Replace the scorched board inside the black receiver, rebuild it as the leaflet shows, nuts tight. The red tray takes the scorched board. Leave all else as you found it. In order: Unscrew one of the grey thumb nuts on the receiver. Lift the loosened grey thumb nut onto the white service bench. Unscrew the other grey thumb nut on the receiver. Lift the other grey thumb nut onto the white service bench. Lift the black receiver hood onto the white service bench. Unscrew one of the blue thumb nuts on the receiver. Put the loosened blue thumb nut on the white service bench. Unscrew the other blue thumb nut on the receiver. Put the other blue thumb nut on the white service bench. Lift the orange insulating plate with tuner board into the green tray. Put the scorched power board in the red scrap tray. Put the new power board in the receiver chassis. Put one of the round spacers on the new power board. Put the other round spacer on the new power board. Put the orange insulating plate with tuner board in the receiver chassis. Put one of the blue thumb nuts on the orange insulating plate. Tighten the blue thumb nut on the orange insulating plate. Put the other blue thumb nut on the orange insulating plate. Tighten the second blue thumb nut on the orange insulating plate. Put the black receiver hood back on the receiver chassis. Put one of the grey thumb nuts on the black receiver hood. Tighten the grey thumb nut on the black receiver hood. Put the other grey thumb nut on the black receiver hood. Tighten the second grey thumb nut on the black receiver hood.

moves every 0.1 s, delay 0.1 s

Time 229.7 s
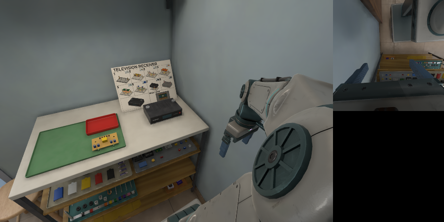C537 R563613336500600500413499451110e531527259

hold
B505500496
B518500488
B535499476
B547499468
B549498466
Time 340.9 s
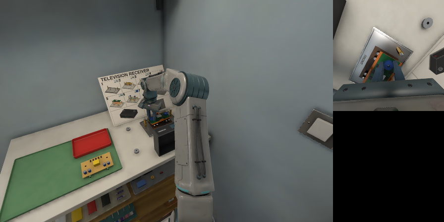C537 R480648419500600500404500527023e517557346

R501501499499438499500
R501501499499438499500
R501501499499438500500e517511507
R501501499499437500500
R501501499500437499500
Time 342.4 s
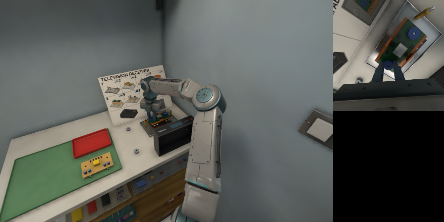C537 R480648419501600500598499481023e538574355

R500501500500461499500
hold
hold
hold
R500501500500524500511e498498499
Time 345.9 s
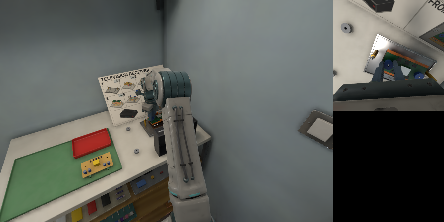C537 R480648419501600500541500591023e505553342

R500501500500437500500
R500501500500438500496e517504506
R500501500499438499500
R500501500499437499500
R500501499500437499500e518506506
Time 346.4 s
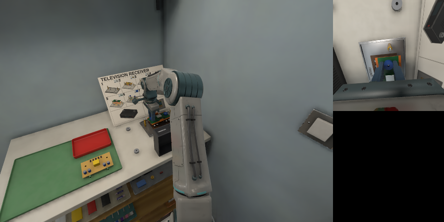C537 R480648419501600500440500580023e513555344

R500501499500438500500
R500501499499438500500
R500501499499437500500
R500501499499437499500
R501501499499438499500e517511508
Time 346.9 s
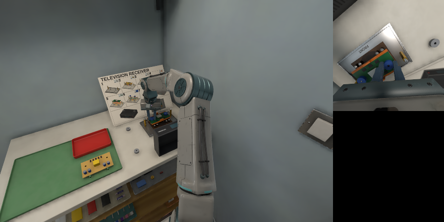C537 R480648419500600500400500495023e521558347

R501501499499438499500
R501501499499438499500
R501501499499437499500
R501501499499437499500e515513507
R501501500500438500500
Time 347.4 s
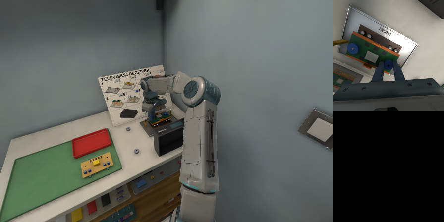C537 R480648419501600500467500406023e528563350

R501501500500438500500
R501500500500438500500e513514506
R501500500499438499500
R500499500499438499500
R500499500500438499500e511513506
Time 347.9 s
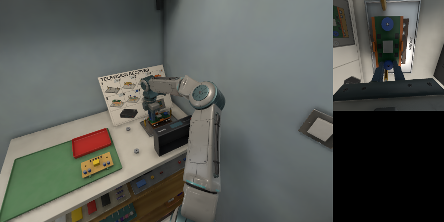C537 R480647419501600499567499426023e535570354

R500499500500437500500
R500499500500437500500
R500499500500442500500e509513504
R500499500500462500500
R500500500499484500500
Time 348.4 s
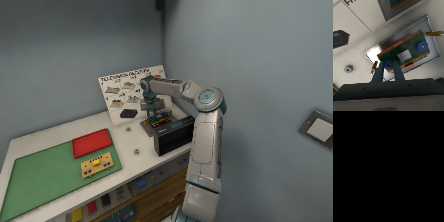C537 R480647419501600500598499519023e539576356

R500499500500497500500
hold
hold
R500492500
R499483499500502500500
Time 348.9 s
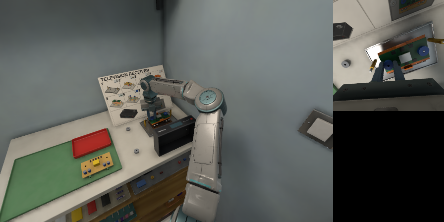C537 R480647419501600500597499526023e540577357

R497473494500513500500
R493471487500526500500
R489479479500542500500e494475486
R486491474500553500500e493475485
R485498472500559500500e492474484
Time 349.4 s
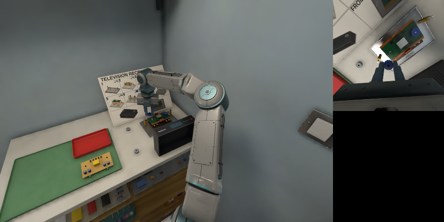C537 R477636413501600500599499484023e538569352

R485499472500560500500
R485500472500560501500
R485500472500560501500
R485500471500560500500e483475479
R485499471500560500500
